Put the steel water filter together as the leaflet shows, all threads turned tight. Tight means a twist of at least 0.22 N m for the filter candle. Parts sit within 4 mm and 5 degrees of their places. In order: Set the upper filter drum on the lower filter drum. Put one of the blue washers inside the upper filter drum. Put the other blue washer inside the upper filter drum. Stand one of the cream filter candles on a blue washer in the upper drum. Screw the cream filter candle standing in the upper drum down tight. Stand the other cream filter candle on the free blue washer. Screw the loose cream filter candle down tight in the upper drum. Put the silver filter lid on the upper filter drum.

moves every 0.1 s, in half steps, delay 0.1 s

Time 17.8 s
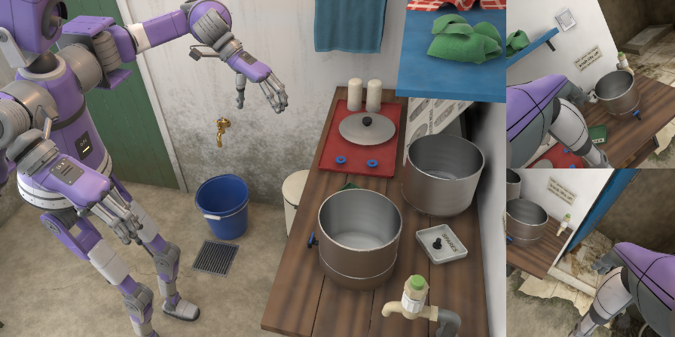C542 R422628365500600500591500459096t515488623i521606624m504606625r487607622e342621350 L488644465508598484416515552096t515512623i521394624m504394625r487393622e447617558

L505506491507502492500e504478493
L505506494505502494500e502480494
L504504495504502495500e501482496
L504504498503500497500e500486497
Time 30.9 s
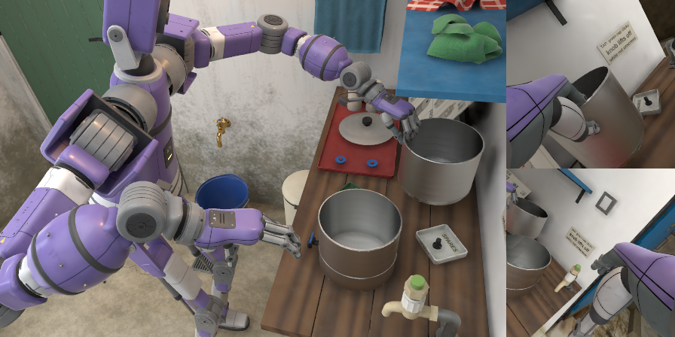C542 R486645354531595502595469506096t515488623i521606624m504606625r487607622e379633338 L582684467529591471437541566000t517458624i521446625m506449625r488447621e500631545

L446420462e490480518
L444422460
L440424459498500496500
L437432457t503462477
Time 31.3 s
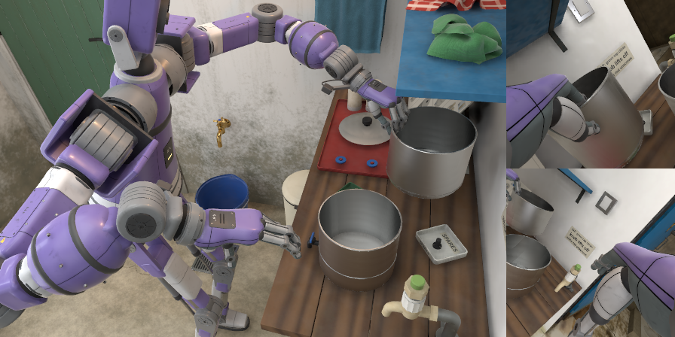C542 R486645354531595502595469506096t515488623i521606624m504606625r487607622e379633338 L570667458529591471437541566000t517458624i521446625m506449625r488447621e498625549

L435440453
L428454446498504499500
L423468442498506499500e514490480
L419482441500508497500
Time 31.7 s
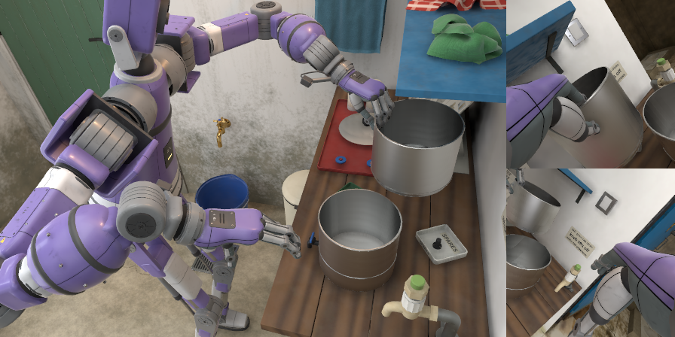C542 R486645354531595502595469506096t515488623i521606624m504606625r487607622e379633338 L555655448529591471437541566000t517458624i521446625m506449625r488447621e498623548

L419490441498508496500
L419498441497508497500
L420500439498510499500
L423502445500510497500
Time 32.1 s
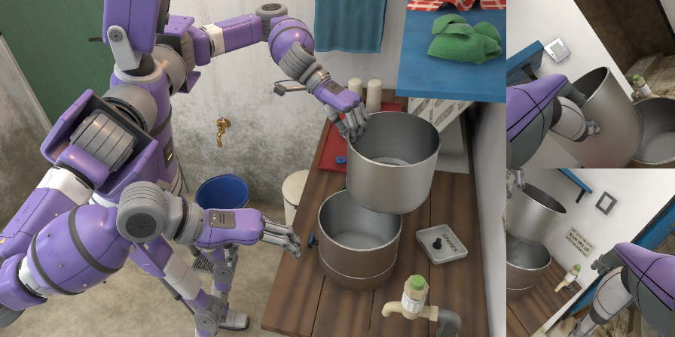C542 R486645354531595502595469506096t515488623i521606624m504606625r487607622e379633338 L538653435528591470441541570000t517458624i521446625m506449625r488447621e502624542

L432502450498508496500e522506456
L446500462e518504460
L466498476498504499500e511504472
L482498487
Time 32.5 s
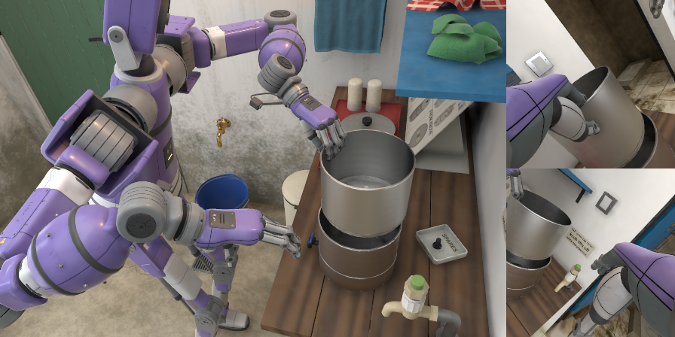C542 R486645354531595502595469506096t515488623i521606624m504606625r487607622e380633338 L524655424526591469445541573000t517458624i521446625m506449625r488447621e507626533

L494498498
L499498502497500497500
hold
hold
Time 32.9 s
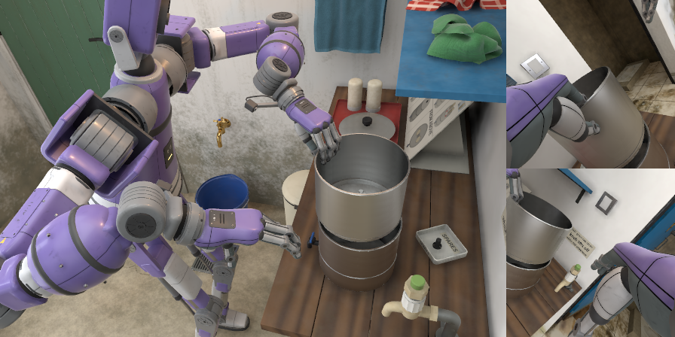C542 R486645354531595502595469506096t515488623i521606624m504606625r487607622e379633338 L521655423525591469446540574000t517458624i521446625m506449625r488447621e508626531

L504502498502500501500
L505506497505502504500
L505512497503502503500
L503514497500500500500
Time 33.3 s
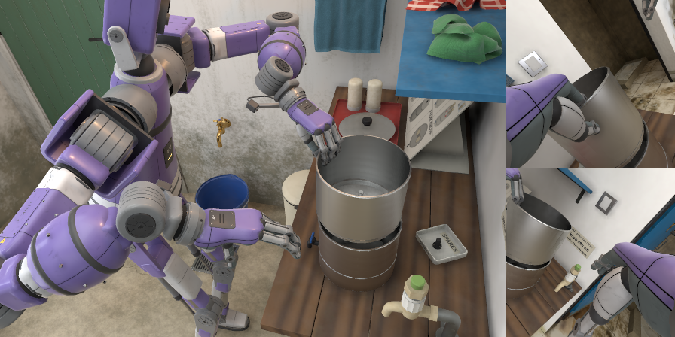C542 R486645354531595502595469506096t515488623i521606624m504606625r487607622e379633338 L522656422523593471445537575000t517458624i521446625m506449625r488447621e509626530

L504514495
L505510494
L503510497495500496500
L497512503494500495500t502462478i498521490r501507497
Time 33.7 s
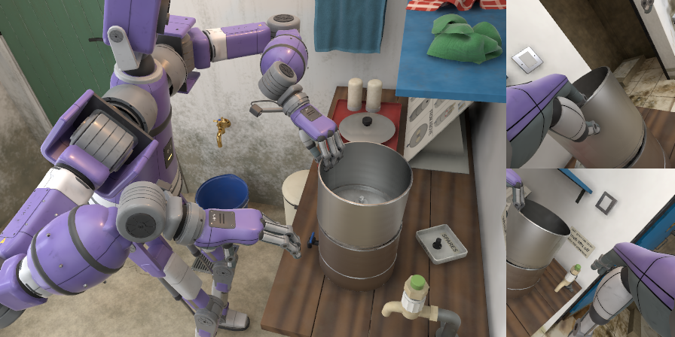C542 R486645354531595502595469506096t515488623i521606624m504606625r487607622e379633338 L523659421522593471445536575000t517458624i521446625m506449625r488447621e509627529

L495512506494500495500
L495512506494500495500
L495510506494500495500
L496512505497500497500t501470485i498516493m499509495r500505498
